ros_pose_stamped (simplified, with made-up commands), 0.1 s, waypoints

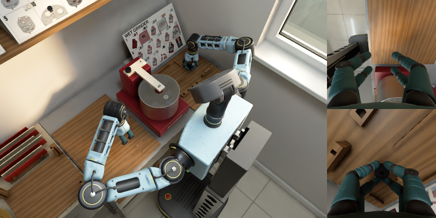R 454 -477 51, 1 0 -100, 75 67 1, 6, tips 19 -11 129, 19 12 130, -19 9 129, -19 -8 129. L 359 208 269, 0 0 -100, 100 -9 0, 43, tips 19 30 131, 19 -29 131, -19 -29 131, -19 29 131. Base. Camera -91 482 1311, 32 -41 -85, -78 -63 1
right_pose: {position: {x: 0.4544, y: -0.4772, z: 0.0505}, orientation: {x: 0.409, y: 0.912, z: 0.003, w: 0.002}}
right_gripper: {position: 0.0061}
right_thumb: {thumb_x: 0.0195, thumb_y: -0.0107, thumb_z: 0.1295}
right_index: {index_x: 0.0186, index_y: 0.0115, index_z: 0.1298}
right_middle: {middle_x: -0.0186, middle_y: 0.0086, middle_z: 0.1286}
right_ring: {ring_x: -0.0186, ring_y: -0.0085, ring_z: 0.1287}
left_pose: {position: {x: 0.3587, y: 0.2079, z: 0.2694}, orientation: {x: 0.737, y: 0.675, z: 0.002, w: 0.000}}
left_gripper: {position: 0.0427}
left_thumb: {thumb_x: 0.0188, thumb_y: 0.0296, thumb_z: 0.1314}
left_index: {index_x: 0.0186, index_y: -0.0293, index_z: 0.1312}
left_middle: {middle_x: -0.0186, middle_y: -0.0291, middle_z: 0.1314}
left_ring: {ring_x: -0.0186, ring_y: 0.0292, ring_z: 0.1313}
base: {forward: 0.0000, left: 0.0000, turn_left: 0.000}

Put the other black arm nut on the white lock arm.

right_pose: {position: {x: 0.4793, y: -0.4215, z: 0.1399}, orientation: {x: 0.166, y: 0.986, z: -0.004, w: -0.002}}
right_gripper: {position: 0.0000}
right_thumb: {thumb_x: 0.0184, thumb_y: 0.0024, thumb_z: 0.1234}
right_index: {index_x: 0.0186, index_y: -0.0086, index_z: 0.1197}
right_middle: {middle_x: -0.0186, middle_y: -0.0075, middle_z: 0.1205}
right_ring: {ring_x: -0.0186, ring_y: 0.0069, ring_z: 0.1205}
left_pose: {position: {x: 0.3585, y: 0.2089, z: 0.2694}, orientation: {x: 0.740, y: 0.672, z: -0.002, w: 0.002}}
left_gripper: {position: 0.0424}
left_thumb: {thumb_x: 0.0187, thumb_y: 0.0311, thumb_z: 0.1313}
left_index: {index_x: 0.0186, index_y: -0.0298, index_z: 0.1317}
left_middle: {middle_x: -0.0186, middle_y: -0.0290, middle_z: 0.1315}
left_ring: {ring_x: -0.0186, ring_y: 0.0291, ring_z: 0.1314}
